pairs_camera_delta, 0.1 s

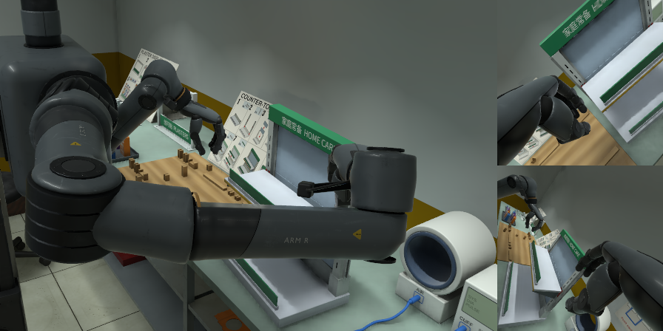R 148 45 790, -1 59 81, 8 -80 59, 50, tips 17 13 124, 27 80 125, 6 80 125, -16 80 121. L -104 -44 1251, 3 92 40, -94 17 -30, 16, tips 17 -31 123, 25 -63 125, 6 -63 125, -14 -63 120. Base. Camera 764, 5 -91 -41

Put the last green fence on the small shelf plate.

R: position x=+0 y=+1 z=-2 rotation rx=+0.1 ry=+0.0 rz=+0.0 grip=+1 thumb thumb_x=+0 thumb_y=+0 thumb_z=+0 index index_x=+0 index_y=+0 index_z=+0 middle middle_x=+0 middle_y=+0 middle_z=+0 ring ring_x=+0 ring_y=+0 ring_z=+0 | L: position x=-18 y=-10 z=+18 rotation rx=+0.8 ry=-0.2 rz=+0.3 grip=+1 thumb thumb_x=+0 thumb_y=+0 thumb_z=+0 index index_x=+0 index_y=+0 index_z=+0 middle middle_x=+0 middle_y=+0 middle_z=+0
